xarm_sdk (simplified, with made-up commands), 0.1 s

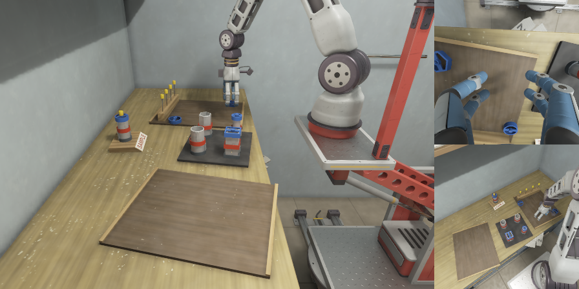R 606 -286 99, -1 1 -100, -7 100 1, 65, tips 19 -40 146, 18 40 146, -18 40 146, -18 -40 146. Base. Camera 672 915 531, -1 -88 -48, -100 0 1
arm.set_servo_cartesian([606.0, -285.5, 99.4, 179.5, -0.4, -176.1])
arm.set_gripper_position(435)
arm.move_thumb(18.7, -40.2, 146.2)
arm.move_index(18.4, 40.4, 146.3)
arm.move_middle(-18.4, 40.3, 146.4)
arm.move_ring(-18.4, -40.4, 146.3)
base.move(0.0, 0.0, 0.0)

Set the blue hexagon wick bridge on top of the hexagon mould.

arm.set_servo_cartesian([601.8, -339.6, 83.3, 180.0, -0.5, -174.1])
arm.set_gripper_position(439)
arm.move_thumb(18.7, -40.4, 146.2)
arm.move_index(18.4, 41.0, 146.3)
arm.move_middle(-18.4, 40.6, 146.4)
arm.move_ring(-18.4, -40.8, 146.4)
base.move(0.0, -0.2, 0.0)
